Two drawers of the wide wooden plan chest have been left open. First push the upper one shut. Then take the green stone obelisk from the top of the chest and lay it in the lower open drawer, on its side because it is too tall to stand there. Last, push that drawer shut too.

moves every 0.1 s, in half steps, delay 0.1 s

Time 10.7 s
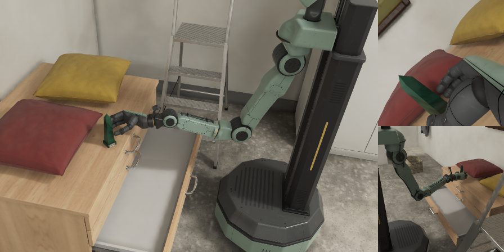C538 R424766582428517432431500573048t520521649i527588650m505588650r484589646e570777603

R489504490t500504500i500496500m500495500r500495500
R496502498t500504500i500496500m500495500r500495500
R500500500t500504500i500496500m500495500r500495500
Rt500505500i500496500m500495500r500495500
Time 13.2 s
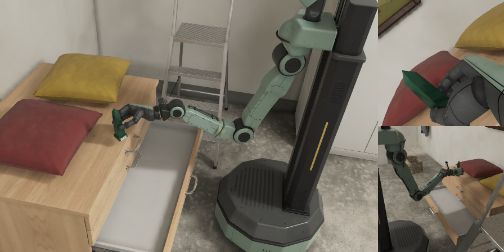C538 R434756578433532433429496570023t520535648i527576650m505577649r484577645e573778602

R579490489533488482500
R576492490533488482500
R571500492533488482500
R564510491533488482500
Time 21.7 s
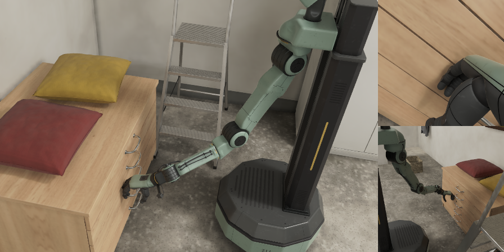C538 R446856561476597505405476520060t520515648i528596650m505591649r484597645e562771586

R481492502i500501500m499518499
R499486497t500496500i500504500m499523498r500504500
R521480492t500493500i500508500m498527497r500507500
R544474488t500490500i500510500m499527496r500510500
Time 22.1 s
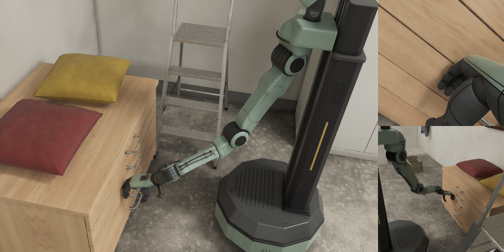C538 R447856562476597505405476520061t520515649i528597650m506594650r484598645e563772586

R565476484t500489500i500511500m499522496r500511500
R577478482t500489500i500510500m501504501r500511500
R583476480t500489500i500510500m501496503r500511500
R573480482t500489500i500509500m501495503r500510500
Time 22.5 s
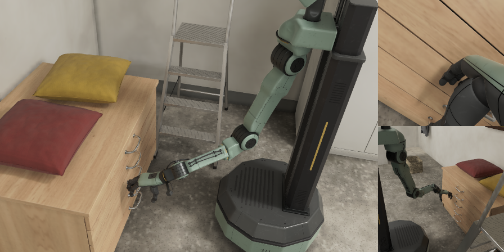C538 R458851559479598504404478520096t519504649i528609650m504627646r484610645e577778590

R554486488t500489499m500502502r500509500
R529492494i499503500m500504501r500507500
R511496501i500504499
Ri500505499r500502500
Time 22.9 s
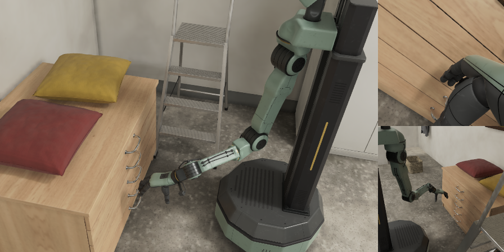C538 R471847556479598504404479520114t519489648i528620650m505624650r484623646e587781593

R500500500
hold
hold
hold
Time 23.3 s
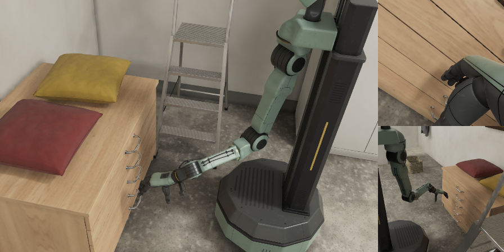C538 R472846556480598504404479520115t519487648i527626649m505626650r484626646e588781593

hold
hold
R500500500
hold
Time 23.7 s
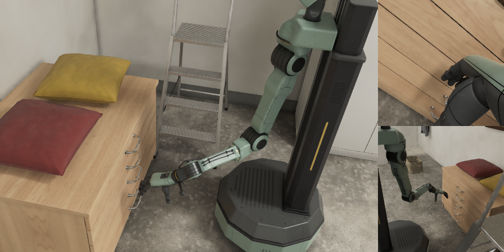C538 R472846556480598504404479520115t519487648i527626649m505626650r484626646e588781593

hold
hold
hold
hold
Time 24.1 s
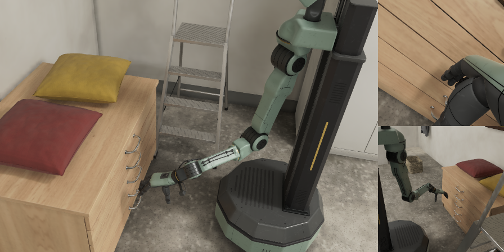C538 R472846556480598504404479520115t519487648i527626649m505626650r484626646e588781593

done
